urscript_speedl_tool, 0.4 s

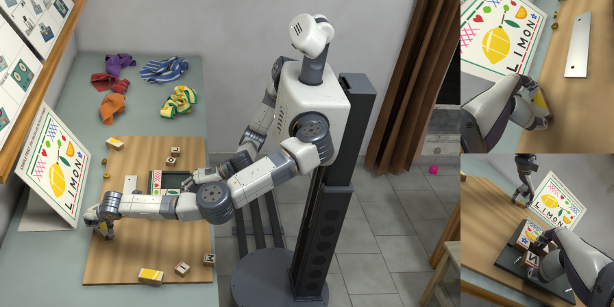R -43 1167 1264, -34 94 -2, -94 -34 -8, 47, tips 15 16 124, 24 78 125, 7 78 125, -10 41 60, -22 40 54. L -340 1198 1110, 0 100 0, 71 0 -71, 67, tips 15 -7 125, 24 -89 126, 6 -89 125, -10 -40 63, -21 -39 56. Base. Camera 2029, 4 61 79, 100 -7 0

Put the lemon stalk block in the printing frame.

speedl(in_tool([0.004, 0.073, 0.026, -0.02, 0.00, 0.00]), a=5) # right
rq_move(129) # right
set_thumb([0.000, 0.000, 0.000]) # right
set_index([0.000, 0.000, 0.000]) # right
set_middle([0.000, 0.000, 0.000]) # right
set_ring([0.000, -0.002, 0.008]) # right
set_little([0.002, -0.003, 0.013]) # right
speedl(in_tool([0.000, 0.000, 0.000, 0.00, 0.00, 0.00]), a=5) # left
rq_move(118) # left
set_thumb([0.001, -0.013, -0.002]) # left
set_index([-0.002, 0.009, 0.000]) # left
set_middle([0.001, 0.007, -0.001]) # left
set_ring([0.000, -0.002, -0.004]) # left
set_little([-0.001, -0.003, -0.006]) # left
set_base([0.000, 0.000, 0.000])
